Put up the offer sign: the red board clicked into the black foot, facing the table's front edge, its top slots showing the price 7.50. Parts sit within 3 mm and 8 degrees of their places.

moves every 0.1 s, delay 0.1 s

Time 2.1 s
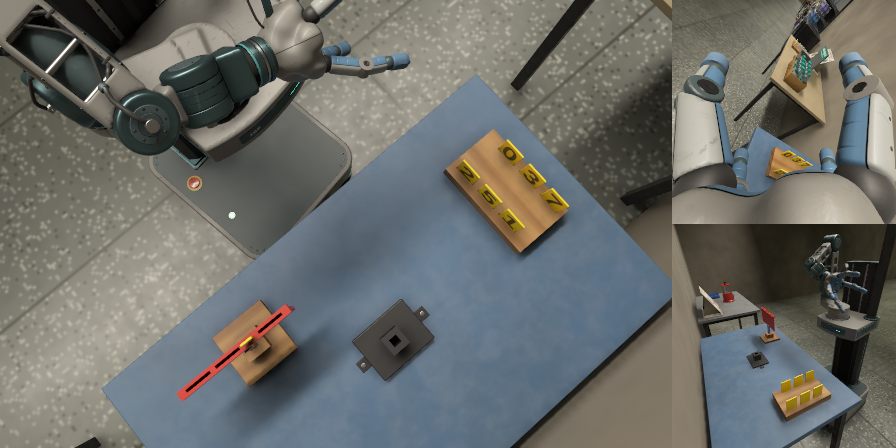C582 R507677350576530558560502420160t500407658i593500658m500593658r407500658e407623328

hold
B505500504
B516500514
B530501527
B543502539
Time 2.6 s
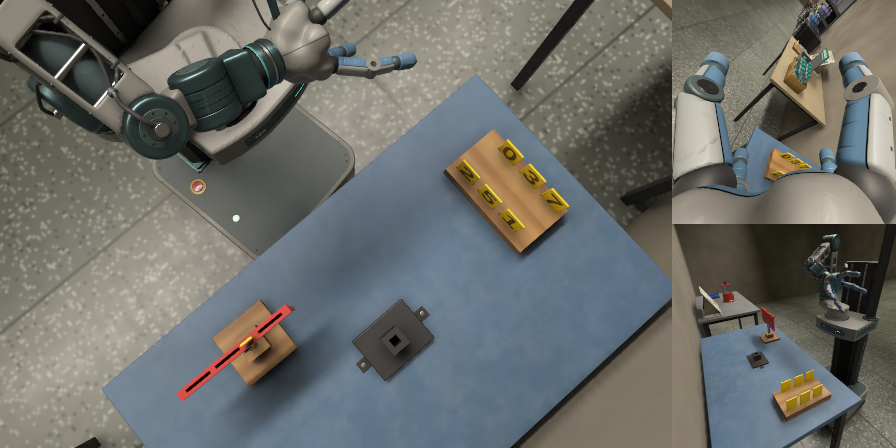C582 R510677349574530560562502422160t500407658i593500658m500593658r407500658e410623326

B552502545
B555502546
B553502546
B547502541
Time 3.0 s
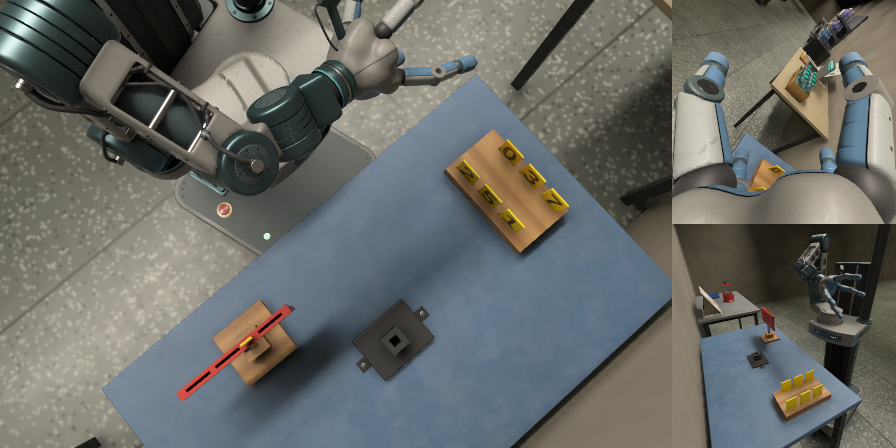C582 R530677346565530570573502431160t500407658i593500658m500593658r407500658e431623311

B537501531
B523501518
hold
hold
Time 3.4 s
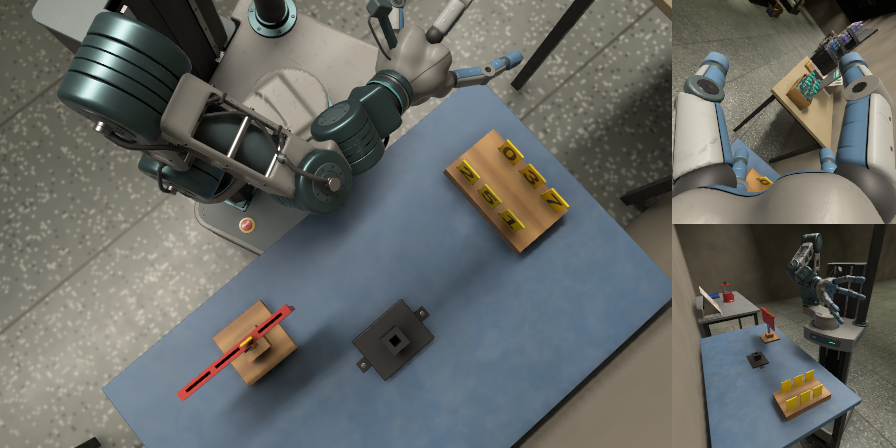C582 R541677346559530575578502438160t500407658i593500658m500593658r407500658e450623301

hold
hold
hold
hold
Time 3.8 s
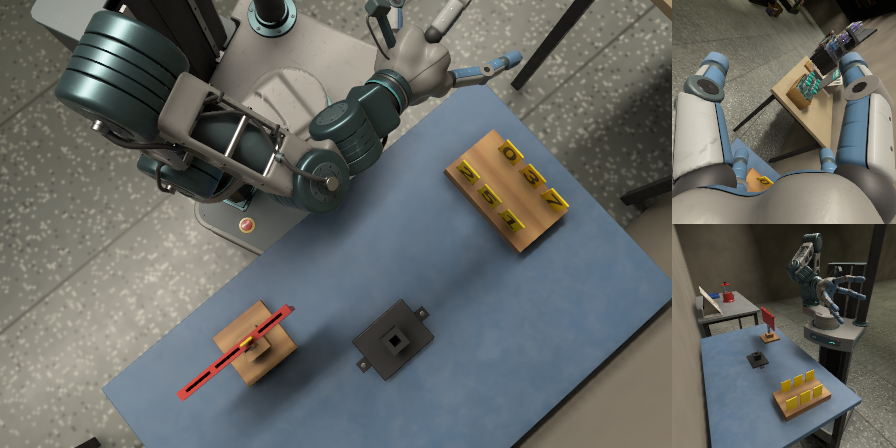C582 R541677346559530575578502437160t500407658i593500658m500593658r407500658e449623301

R503502478498503504500t500508500i492500500m500492500r508500500
R506504456496506507500t500512500i488500500m500488500r512500500
R506506447496507509500t500511500i489500500m500489500r511500500
R505508448495508510500t500511499i490500499m500490499r510500499
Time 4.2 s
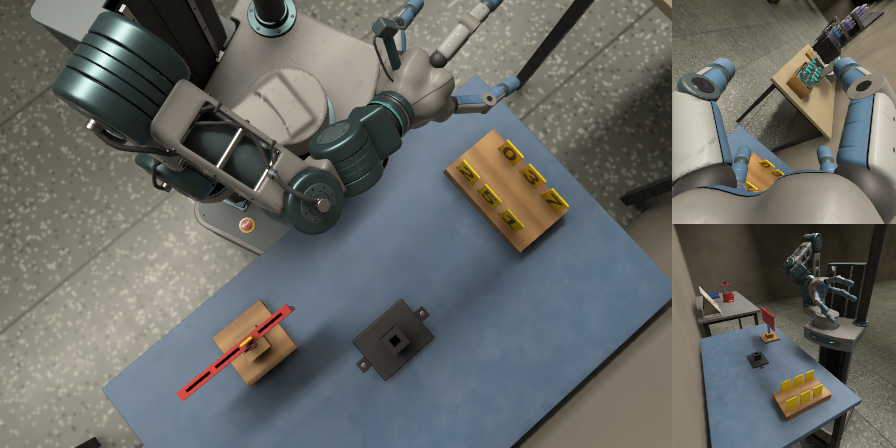C582 R542679334561537570574505433149t500417658i584500658m500584658r416500658e449623300

R504509449495509510500t500511500i489500500m500489500r511500500
R503509448495511511500t500511500i489500500m500489500r511500500
R501510449494512512500t500512500i489500500m500489500r511500500
R499511450494512512500t500511500i489500500m500489500r511500500
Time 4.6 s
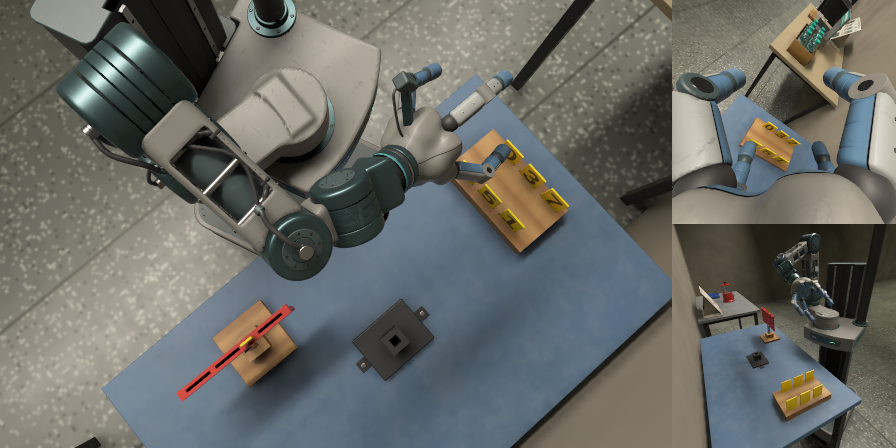C582 R544683309564553556561511421119t500432658i570500658m500570658r430500658e451623298

R496510454494513512500t500511500i489500500m500489500r511500500
R494509457494513512500t500512500i489500500m500489500r511500500
R491508461494514512500t500512500i489500500m500489500r511500500
R489508464495514512500t500512500i488500500m500488500r512500500
